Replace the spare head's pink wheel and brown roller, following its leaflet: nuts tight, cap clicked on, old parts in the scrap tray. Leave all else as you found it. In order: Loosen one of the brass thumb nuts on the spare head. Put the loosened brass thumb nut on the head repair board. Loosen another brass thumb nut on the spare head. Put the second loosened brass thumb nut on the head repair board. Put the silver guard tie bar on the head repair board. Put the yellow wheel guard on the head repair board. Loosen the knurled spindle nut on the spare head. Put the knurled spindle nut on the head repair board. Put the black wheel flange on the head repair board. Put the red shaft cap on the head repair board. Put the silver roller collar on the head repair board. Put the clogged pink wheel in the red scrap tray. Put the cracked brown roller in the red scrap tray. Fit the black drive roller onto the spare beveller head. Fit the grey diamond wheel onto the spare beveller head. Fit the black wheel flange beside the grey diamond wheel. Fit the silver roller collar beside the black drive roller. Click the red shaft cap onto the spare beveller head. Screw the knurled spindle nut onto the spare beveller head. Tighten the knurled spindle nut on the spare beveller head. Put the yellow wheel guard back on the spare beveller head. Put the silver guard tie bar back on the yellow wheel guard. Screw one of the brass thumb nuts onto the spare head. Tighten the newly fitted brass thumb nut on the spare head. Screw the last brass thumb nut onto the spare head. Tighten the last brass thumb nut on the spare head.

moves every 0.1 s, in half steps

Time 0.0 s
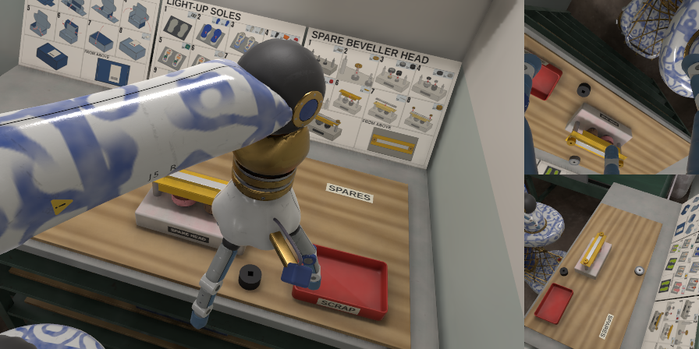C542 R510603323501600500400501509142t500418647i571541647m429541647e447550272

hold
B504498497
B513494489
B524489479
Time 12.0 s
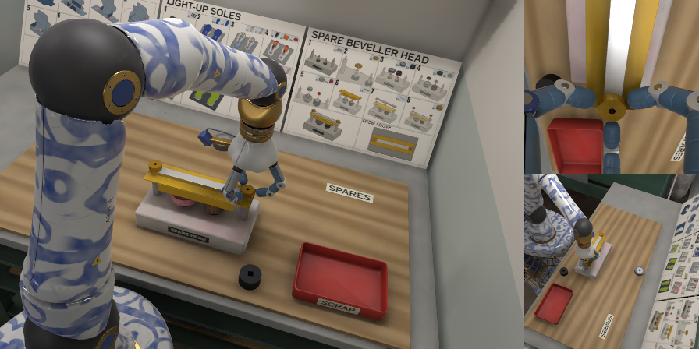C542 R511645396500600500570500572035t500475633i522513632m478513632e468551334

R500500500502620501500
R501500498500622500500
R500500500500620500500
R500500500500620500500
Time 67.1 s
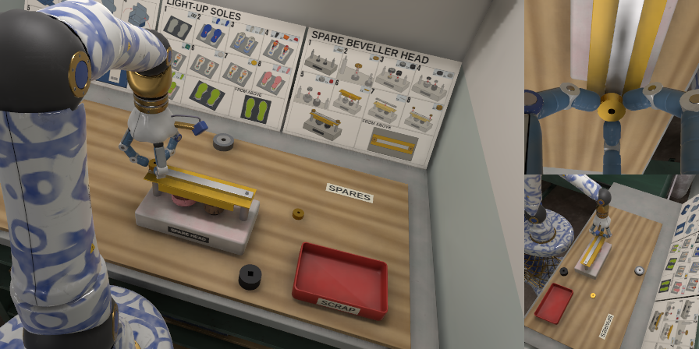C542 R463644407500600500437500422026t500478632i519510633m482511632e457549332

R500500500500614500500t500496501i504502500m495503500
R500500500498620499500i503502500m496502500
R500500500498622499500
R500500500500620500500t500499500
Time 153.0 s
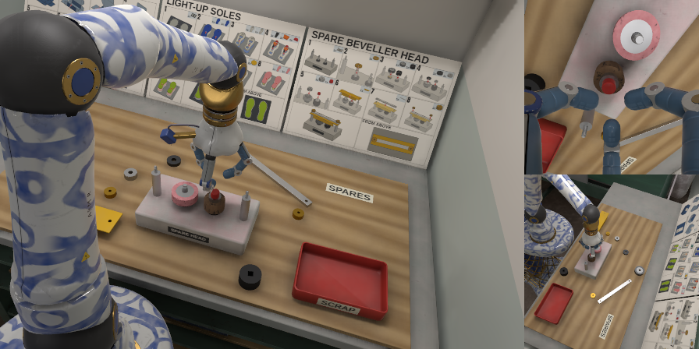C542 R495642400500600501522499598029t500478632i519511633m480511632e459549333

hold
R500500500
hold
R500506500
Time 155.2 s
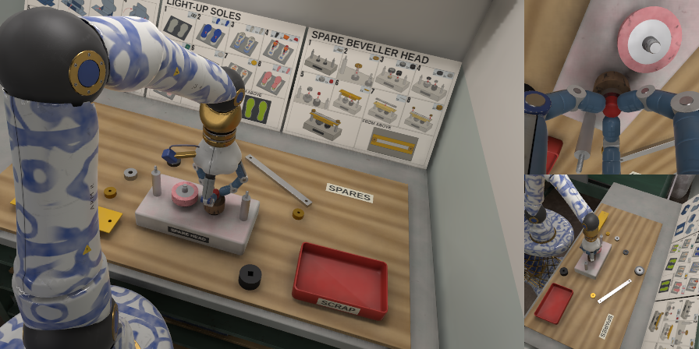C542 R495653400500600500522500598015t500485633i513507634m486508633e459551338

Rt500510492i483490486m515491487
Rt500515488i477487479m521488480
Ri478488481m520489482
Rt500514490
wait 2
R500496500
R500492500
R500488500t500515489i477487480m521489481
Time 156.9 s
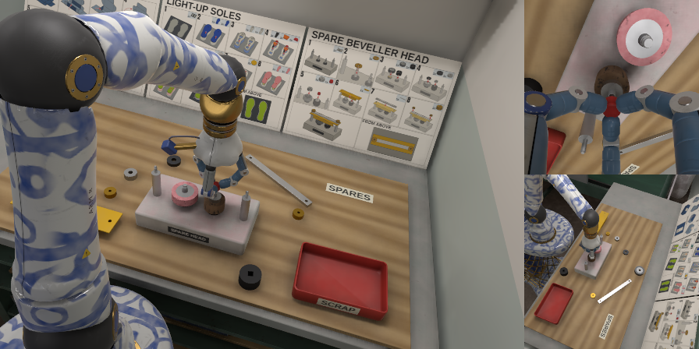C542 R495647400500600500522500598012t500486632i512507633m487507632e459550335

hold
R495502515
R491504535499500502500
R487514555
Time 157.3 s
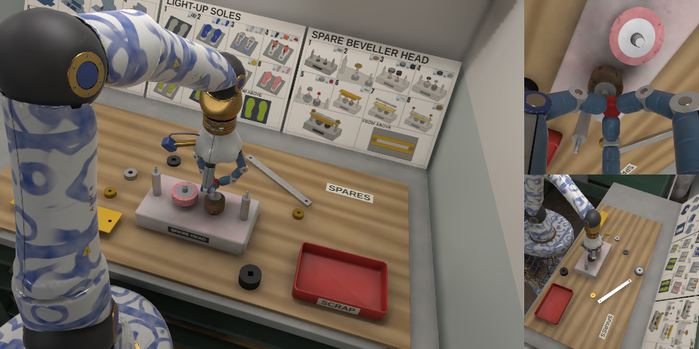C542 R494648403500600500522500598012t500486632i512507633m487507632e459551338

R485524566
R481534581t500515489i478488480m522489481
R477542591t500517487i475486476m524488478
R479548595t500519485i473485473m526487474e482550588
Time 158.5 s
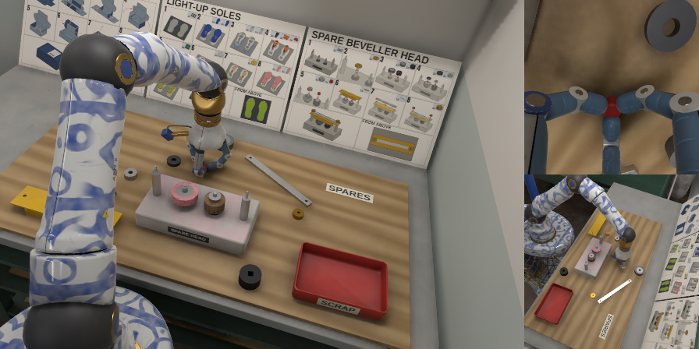C542 R485674441499600499522501598012t500486632i512507633m488507632e455574376

Rt500513490i479488481m520490482
hold
R500500500501500498500
hold
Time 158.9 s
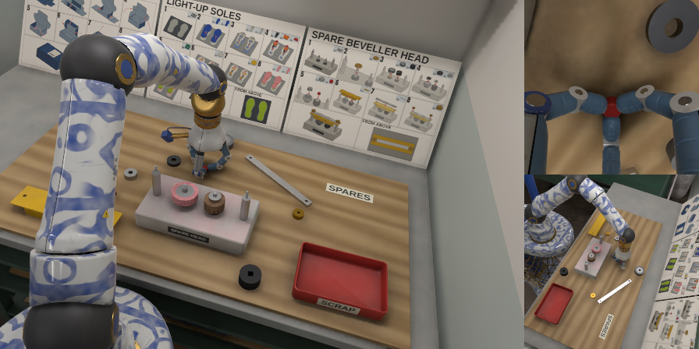C542 R485675441500600500522500598012t500486632i512507633m488507632e455574376

hold
Rt500510493i483491487m516492488
Rt500504497i493496496m506497496
Rt500499500i500500501m500500501
Rt500499500i501501500m499501500
Rt500498500i502501500m499501500
Rt500498500i502501499m498501499
Rt500494500i505503500m495503500
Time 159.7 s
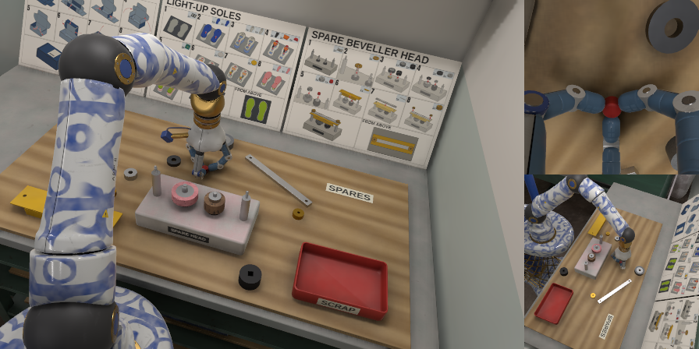C542 R485675441500600500522500598017t500484632i514508633m486508632e454574376

Ri505503499m495503500
Rm497502500
Ri501501500m499501500
R500496500t500498500i502501500m498501500
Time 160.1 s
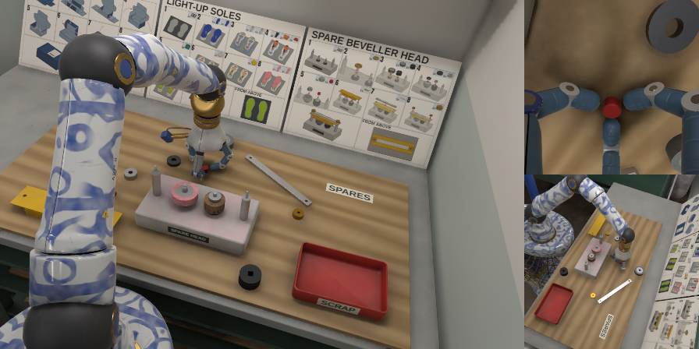C542 R485675441500600500522500598027t500478632i519511632m481510632e454574376

R500484500t500495500i504503500m496503500
R501470496t500495501
R503458484i503502500m497502500
R508450470
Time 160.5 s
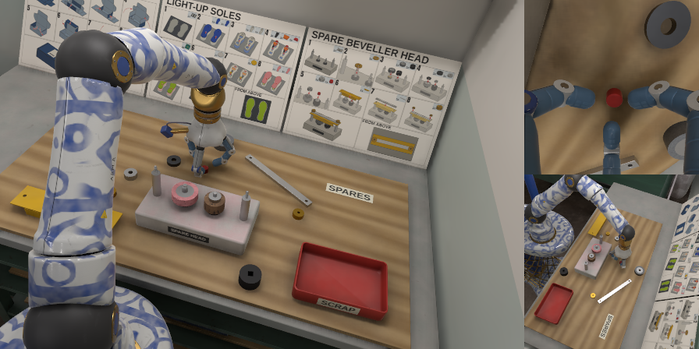C542 R485670440500600500522500598036t500474633i522513632m478513632e454571373

R512442449
R515438431
R518436418499502502500
R520438412
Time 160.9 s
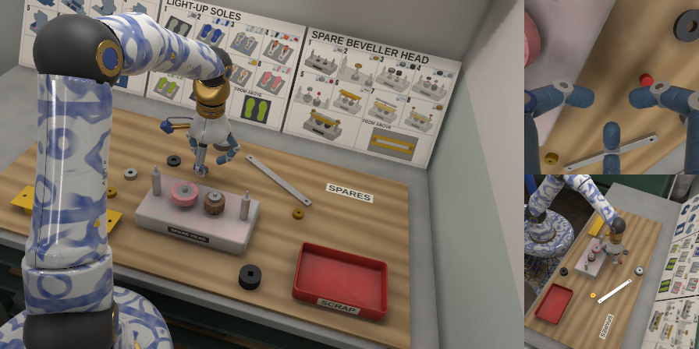C542 R488659429500600501522499598037t500473633i523514633m477513632e455561360

R521444408
R520448409
R518456418
R516464432
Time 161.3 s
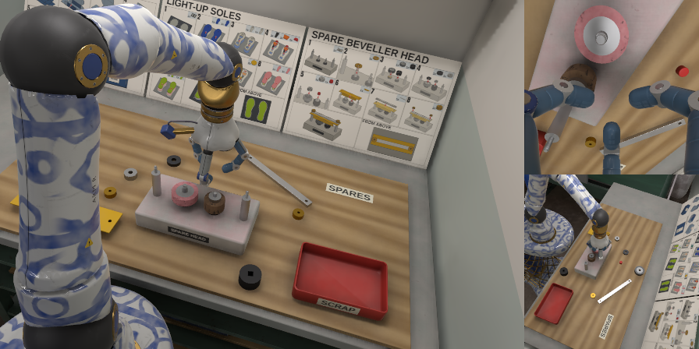C542 R493646408500600501523499597037t500473633i523514633m477513632e458552341

R513474448
R509482462
R506490481
R502496494
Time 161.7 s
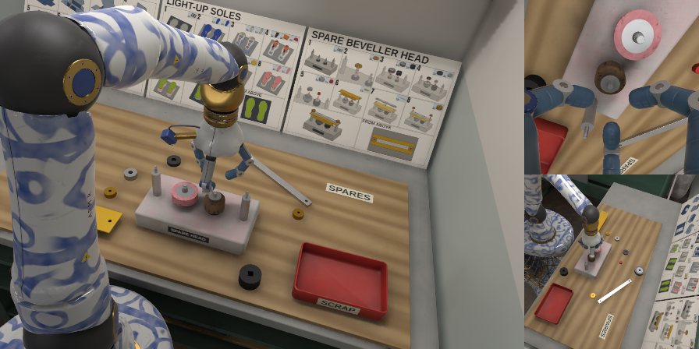C542 R495642400500600500523500597037t500473633i523514633m477513632e460549333

hold
hold
R500514500
R500528500
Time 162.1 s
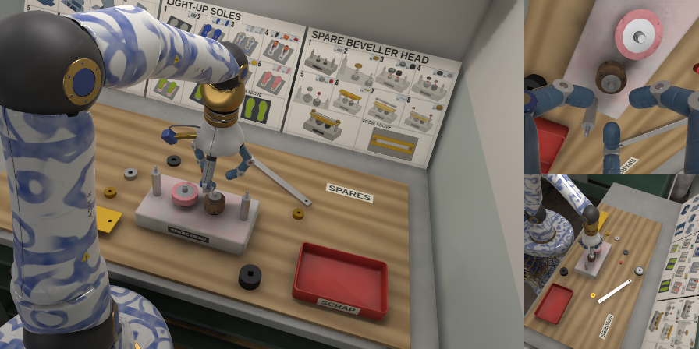C542 R495643400500600500523500597037t500473633i523514633m477513632e460550333

R500542500
R500548500500498500500
R500542500
R500534500
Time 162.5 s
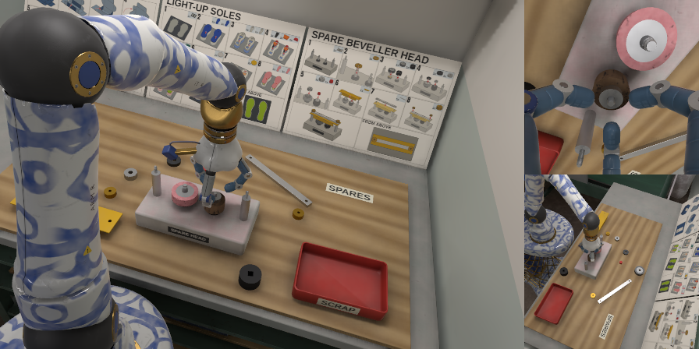C542 R495652400500600499522501598037t500473633i523514633m477513632e459551338

R501524498
R501518498
R500510500
hold
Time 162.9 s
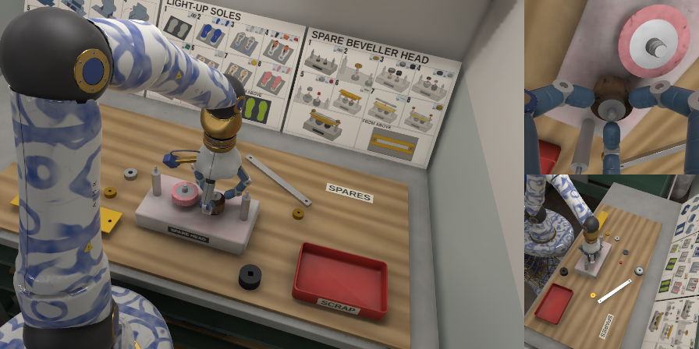C542 R495656400500600500522500598037t500473633i523514633m477513632e459551340

R500500500
Rt500505500i498498500m502499500
Rt500507500i496497500m504498500
Rm500499500
Rt500504500i496498500m499500500
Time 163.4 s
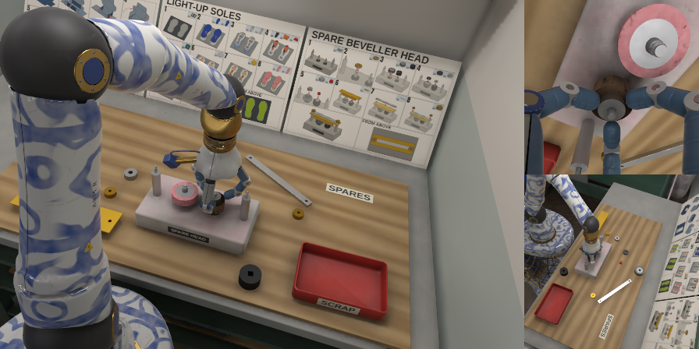C542 R495656400500600500522500598030t500479633i520511633m478513633e459551340

Ri496498500
Rt500502500i496498500
Rt500497500i496498500
Rt500500499i498499499m502499499
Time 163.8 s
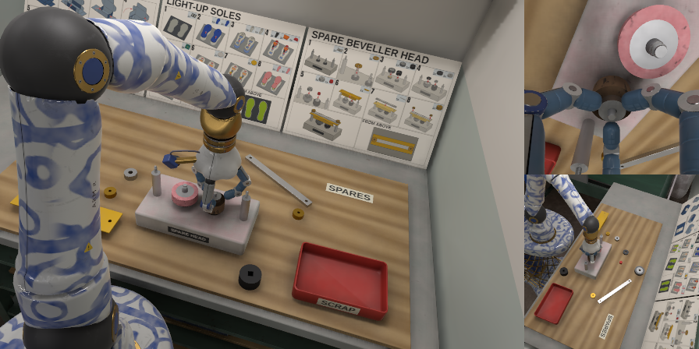C542 R495656400500600500522500598028t500480633i516510633m477513633e459551340

Rt500503497i495497496m507496496
Rt500506497i493496495m509495496
Rt500504498i495497497m507496497
Rt500504498i494497496m508496496
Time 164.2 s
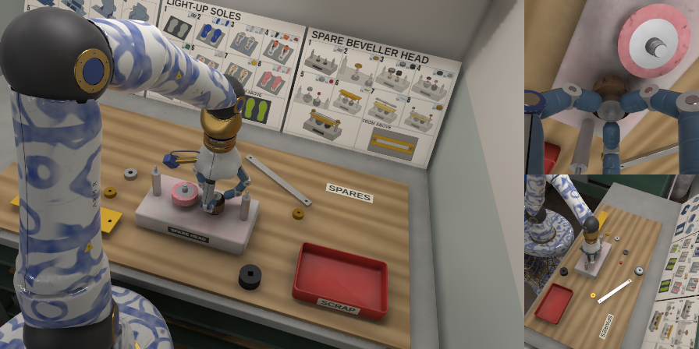C542 R495656400500600500522500598025t500481632i515509632m478512632e459552340

hold
hold
R498486499
R500474500
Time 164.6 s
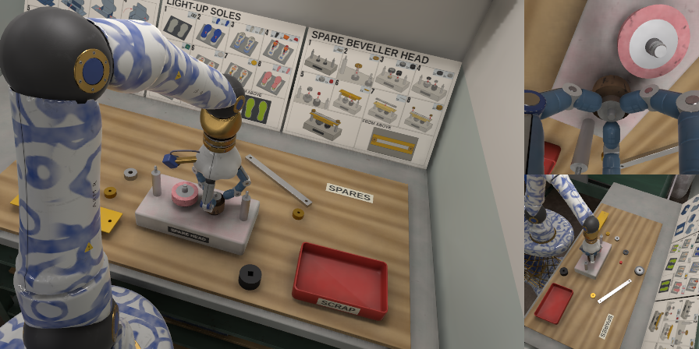C542 R495655400500600500522500598022t500481632i514509631m482511630e459551339

R502466501t500505498i494496497m505497498
R503468508m503498499
R506474524
R512482542i495495497e490512539
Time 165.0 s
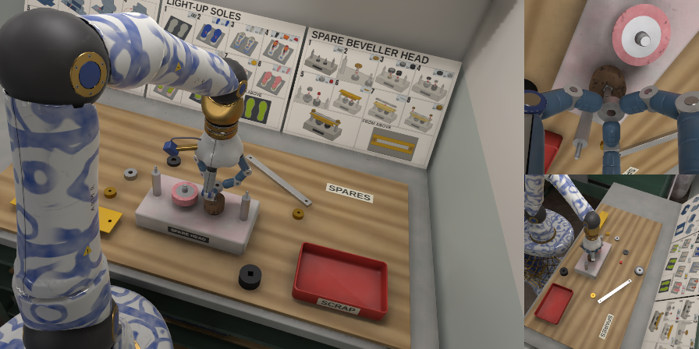C542 R495649402500600500522500598021t500482632i514509632m482510630e459551338

R519494564
R520506581i495495496m504498498
R524522589t500505497i494494496m505498498
R525536590501500498500t500506497i493494495m506497497
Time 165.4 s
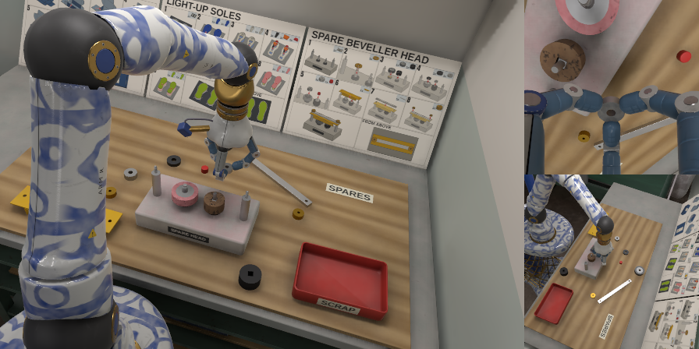C542 R499650418499600499522501598021t500482632i514509632m483510630e458558355

R523552586t500507496i492493494m507497496
R523566575
R515574556
R511574536
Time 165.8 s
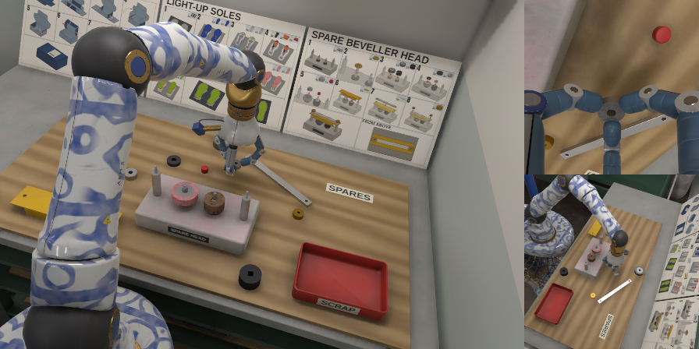C542 R504663433500600498522502598020t500482632i514509632m483510630e462570371

R506564518
R502552507
R499538502
R500524500
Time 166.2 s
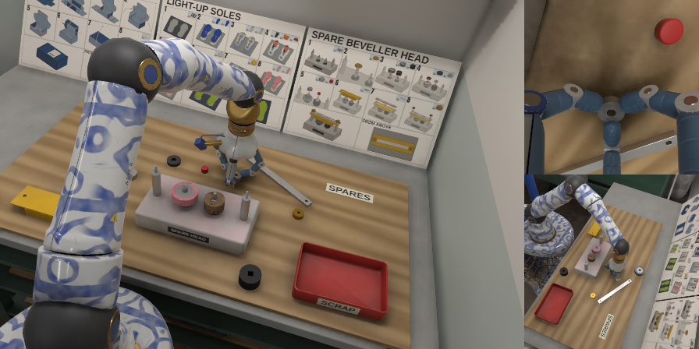C542 R504674436500600499522501598020t500482632i514509632m483510630e463575376

R500512500
hold
hold
hold
Rt500503498i496496497m503498498
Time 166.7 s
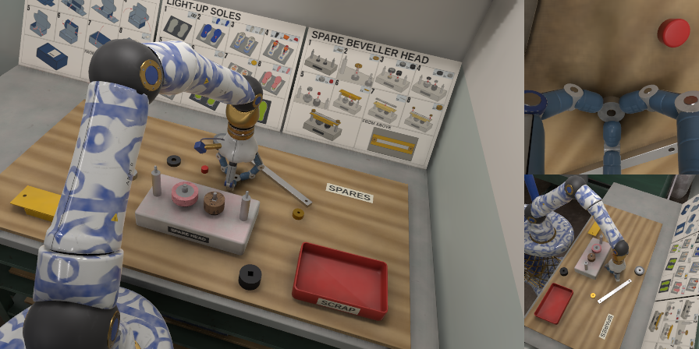C542 R504676436500600500522500598020t500482632i514509632m483510630e464575377

Rt500500501i499500500m501500500
Rt500499500i501500500m499500500
Rt500498500i501501500m498501500
Rt500498499i502501499m498501500
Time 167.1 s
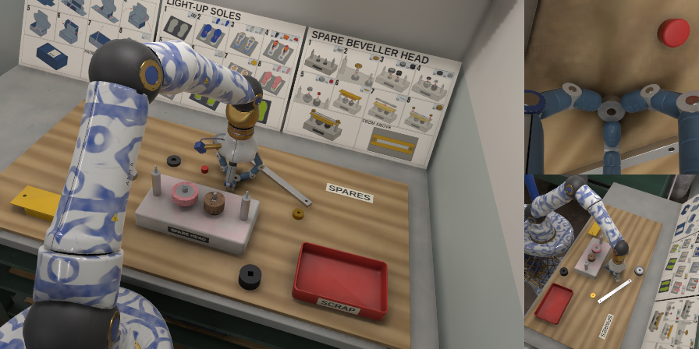C542 R504676436500600500522500598023t500480633i516510633m482511631e464575377

Rt500497499i502501499m497502500
Rt500495500i506503500m496502501
hold
Rm499500502
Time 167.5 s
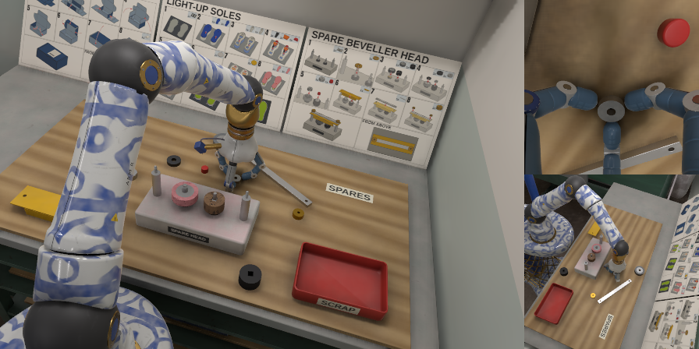C542 R504676436500600500522500598033t500475632i520512632m479513631e464575377

hold
R500494500m500500501
R500482500
R500468500
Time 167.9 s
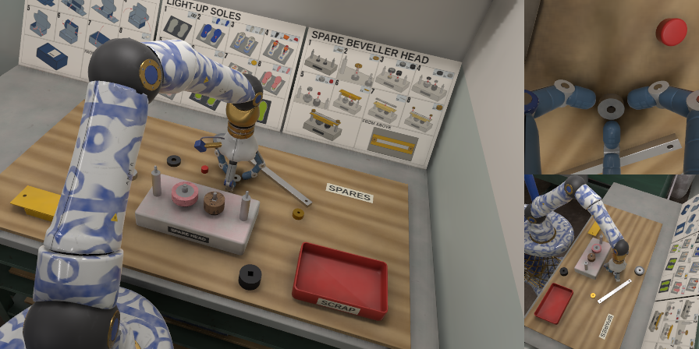C542 R504674436500600500522500598035t500474632i522513632m478513633e464575376

R500456500
R500446500
R500442497
R500446500
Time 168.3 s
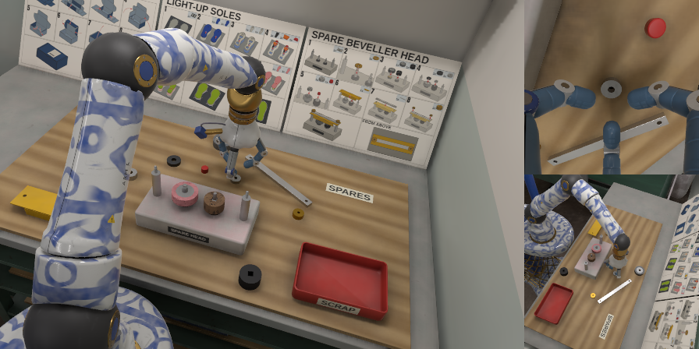C542 R504664436500600500522500598035t500474632i522513632m478513633e463571372

R500456500e494492492
R500472500
R500486500
hold
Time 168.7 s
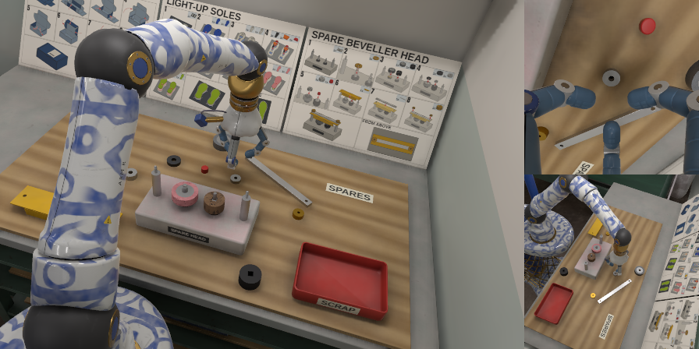C542 R504657436500600500522500598035t500474632i522513632m478513633e462569371

hold
hold
Rt500498502i502501502m498501502
Rt500486510i512507510m488507510
Rt500469516i530517516m470517516
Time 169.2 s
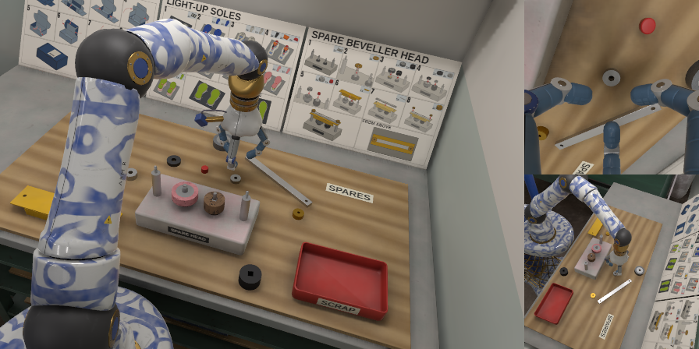C542 R504657436500600500522500598042t500471636i525515636m475514636e462570371

Rt500457512i540523512m460523512
Rt500462505i536521504m464521504
Rt500473498i523513498m477513498
hold
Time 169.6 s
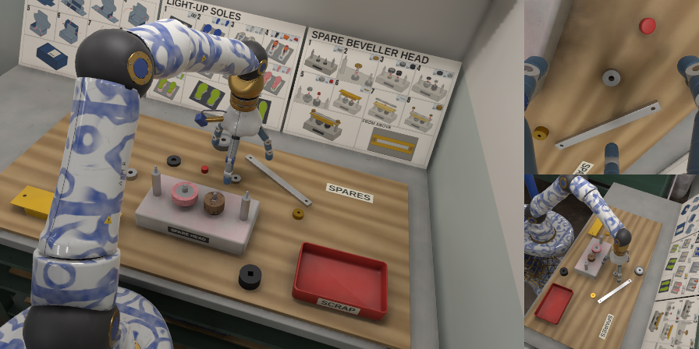C542 R504657436500600500522500598142t500421647i569540647m431540647e462570371

hold
Rt500498500
R497496497t500510500i495497500m505497500
R494490492t500515500i490494500m510494500
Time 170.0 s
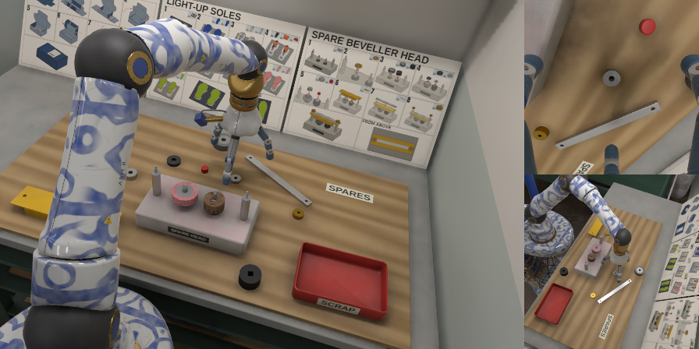C542 R504657436500600500522500598139t500424647i568539647m432539647e462569371

R489486485t500512500i489494500m510494500
R484482478t500507500i490494500m509495500
R478480473500498500500t500505500i490494500m509495500
R473478467t500505500i490494500m509495500
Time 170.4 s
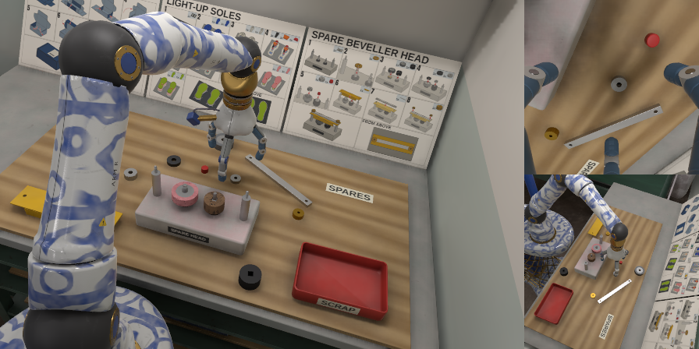C542 R501653432500600500522500598115t500434647i556532647m443533647e460565366

R469476460500496500500t500505500i490494500m509495500
R465472454t500506500i490494500m509495500
R461470450499496502500t500507500i490494500m509495500
R459472449499494502500t500508500i490494500m510494500
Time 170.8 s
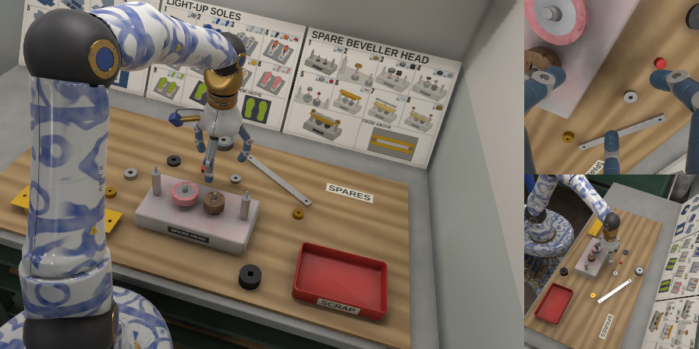C542 R494648422500600501519499598092t500442647i544525647m454527647e457558354

R459472449t500508500i495497500m510494500
R461472450497496500500t500508500i496498500m504498500
R463474455497496500500t500508500i496498500m504497500
R466478460499496502500t500510500i497498500m503498500
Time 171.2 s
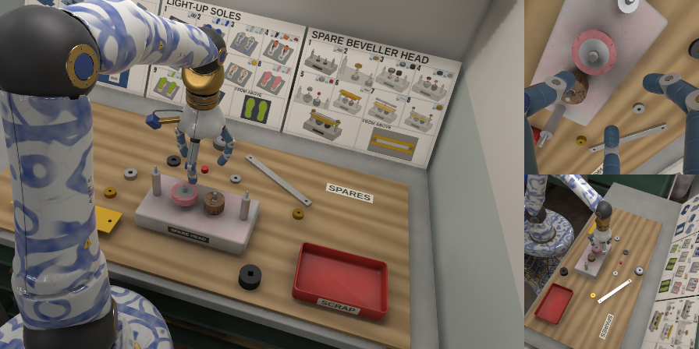C542 R484642411500600501516499599073t500453647i537521647m462522647e456552341

R470482464t500502499i495497499m506496499
R476484469t500501500i499499500m502499500
R481488476498498499500t500502500i498499500m502499500
R486492483t500509499i493496498m507496498
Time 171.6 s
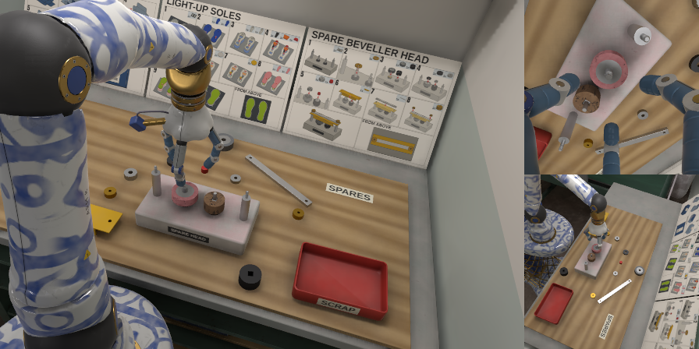C542 R480639405501600501514499599065t500457647i534520646m466519647e457549331

R491494489t500502500i501501500m499501500
R495496496499500502500t500501500
Rt500498501
hold
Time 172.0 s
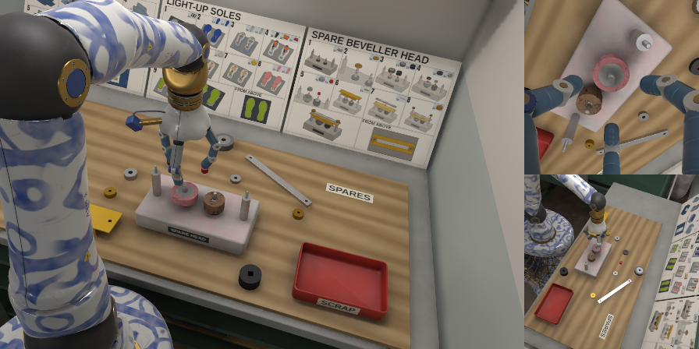C542 R479638404500600500514500599065t500459647i535520646m465520647e458549329

hold
R501516498
R500534500
R498552499
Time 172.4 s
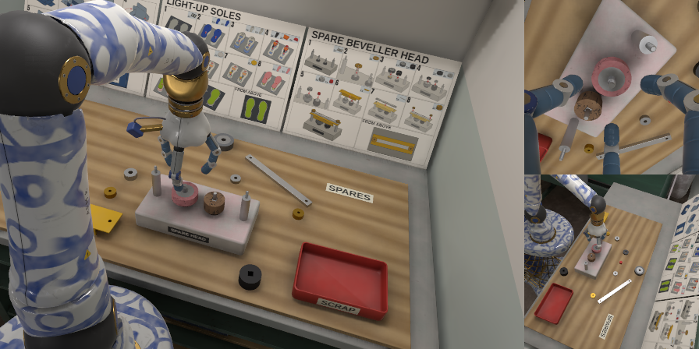C542 R479643404500600500514500599066t500459647i535521646m465520647e457549331

R498560499
R501556498
R501546498
R500532500
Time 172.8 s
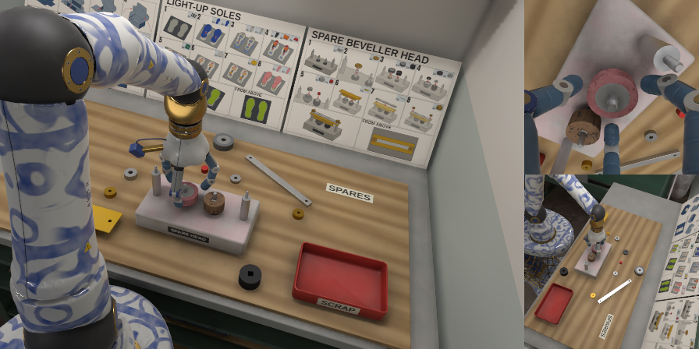C542 R479654403500600500514500599066t500459647i535521646m465520647e456550336

R500522500
R500512500
hold
hold
Rt500504500i498499500m503498500
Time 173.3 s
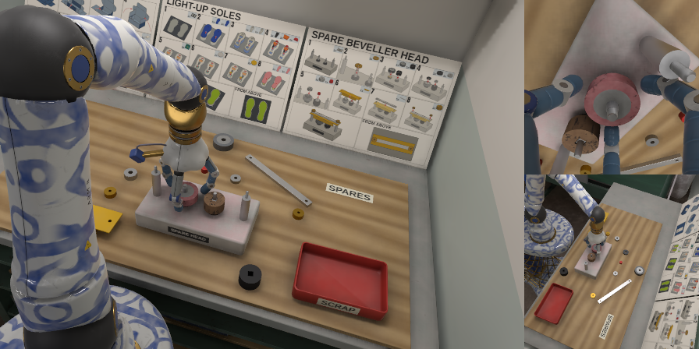C542 R479656404500600500514500599066t500459647i535521646m465520647e456551338

Rt500506500i496497500m505497500
Rt500506500
Rt500506500i496498500m505497500
Rt500506500i496498500m505497500
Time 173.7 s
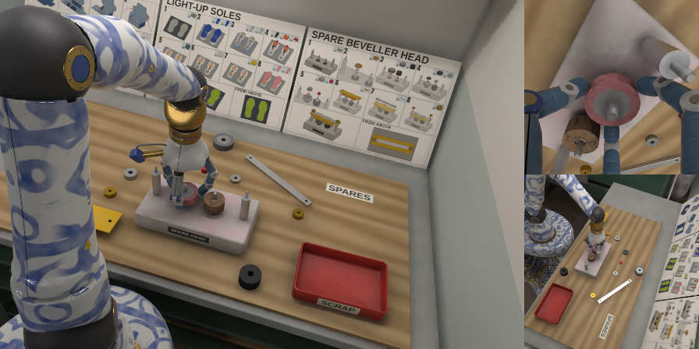C542 R479656404500600500514500599055t500466647i532518646m469518647e456551338

Rt500506500i496498500m505497500
Rt500501499i499499500m500500499
Rt500509497i491495497m510494496
Rt500516494i482489493m520488492
Rt500522492i475485489m526484488
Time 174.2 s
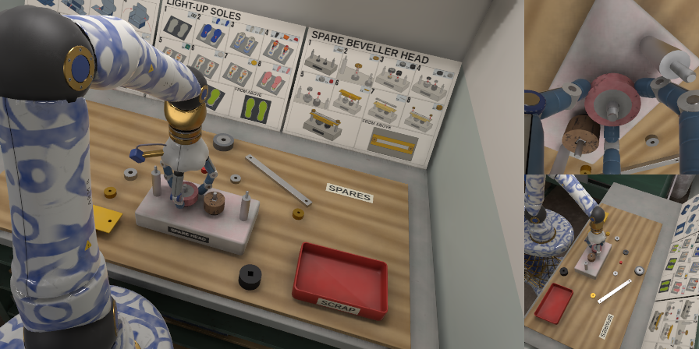C542 R479656404500600500514500599051t500468647i530517646m471517646e456551338

Ri476486489
Rt500521492
Rm525486489
hold
hold
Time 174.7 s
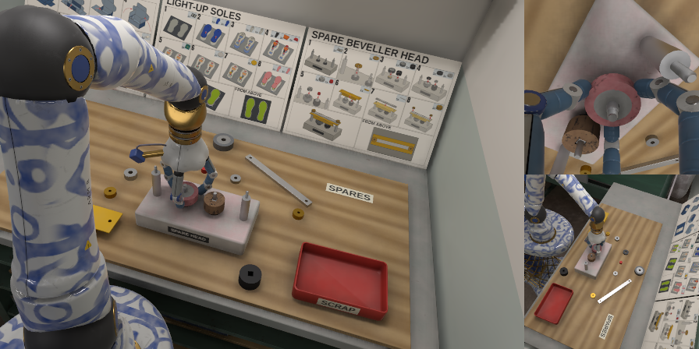C542 R479656404500600500514500599049t500469647i529517646m472516646e456551338

R500486500
R500472500
R500464500
R500464500
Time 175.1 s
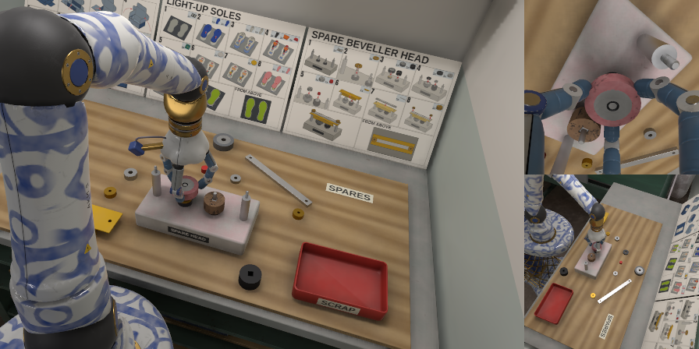C542 R479651403500600500514500599049t500469647i529517646m472517646e456550335

R500462500
R503460500
R512454495
R528450489
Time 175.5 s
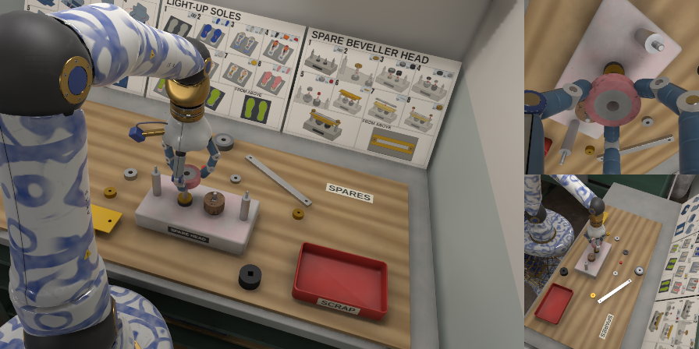C542 R481642403500600500514500599049t500469647i529517646m472517646e458549331

R552454479
R573464470500502500500
R588478465500504500500
R595490463498504499500
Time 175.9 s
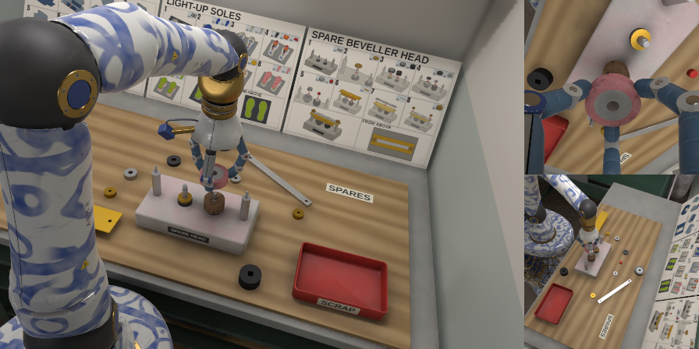C542 R497636396500600500516500599049t500469647i529517646m472517646e460548327

R598498463498504499500
R598504460500506500500
R598510460500506500500e510508535
R598514460498504499500
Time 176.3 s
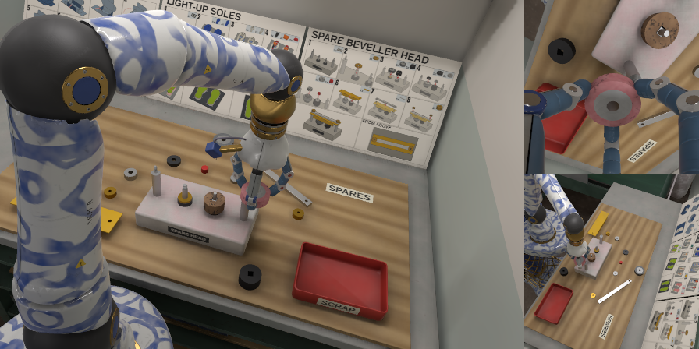C542 R517637388499600500519500598049t500469647i529517646m472517646e463550332

R595518463500504497500
R596520462500506497500
R596522462500506497500
R596526462
